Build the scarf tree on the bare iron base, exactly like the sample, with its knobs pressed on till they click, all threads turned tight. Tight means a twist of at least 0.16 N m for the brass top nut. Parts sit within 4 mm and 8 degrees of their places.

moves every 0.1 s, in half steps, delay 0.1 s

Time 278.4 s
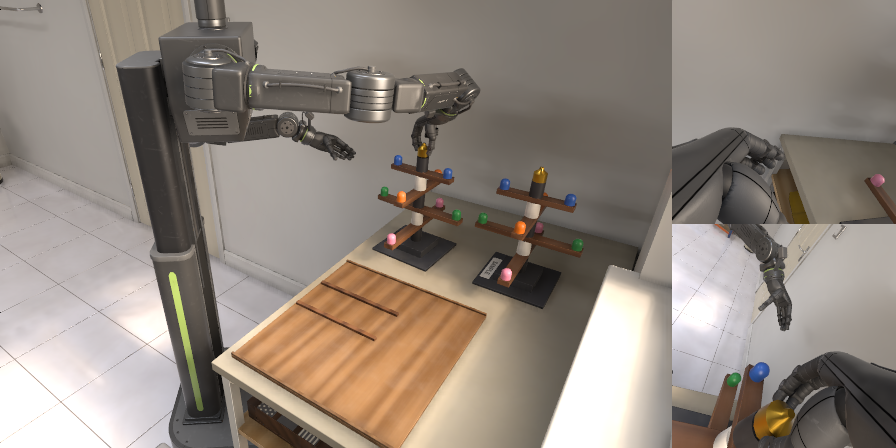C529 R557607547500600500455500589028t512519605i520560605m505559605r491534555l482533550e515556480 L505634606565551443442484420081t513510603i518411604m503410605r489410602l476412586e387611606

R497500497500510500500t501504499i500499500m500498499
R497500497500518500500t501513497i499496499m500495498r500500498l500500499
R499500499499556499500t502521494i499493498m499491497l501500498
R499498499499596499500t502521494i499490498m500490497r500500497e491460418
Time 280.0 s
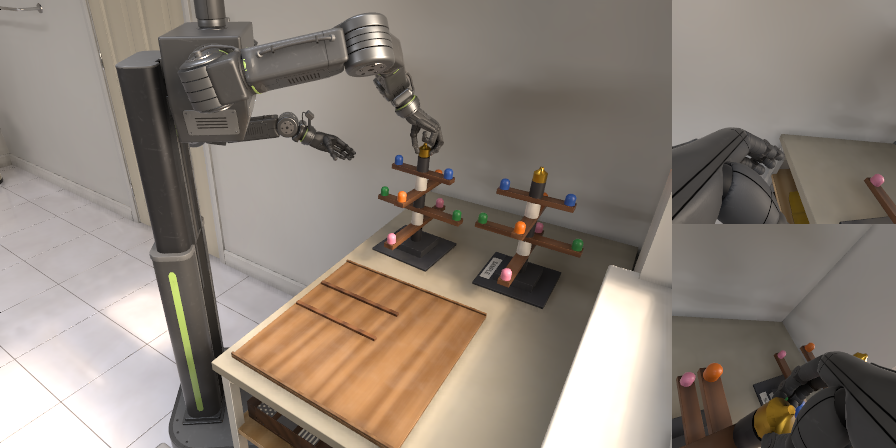C529 R557608547500600501598501483023t512522604i520558605m505557605r492534548l482534543e513533482 L505634606565551443442484420081t513510603i518411604m503410605r489410602l476412586e387611606

R494494500499552499500
hold
hold
hold
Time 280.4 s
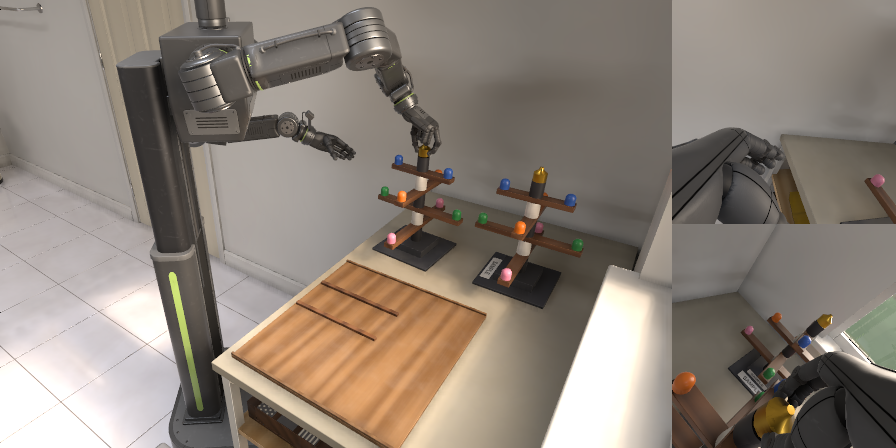C529 R557608547500600500588500452023t512522604i520558605m505557605r492535548l482535543e512532493 L505634606565551443442484420081t513510603i518411604m503410605r489410602l476412586e387611606

hold
hold
R499496499500492500500t503515496i499492498m500493498r500501499
R499496499500480500500t501505499i500497499m500498499r500501500e499490490
R499496496500448500500t500499500i500501500m500501500r500499500
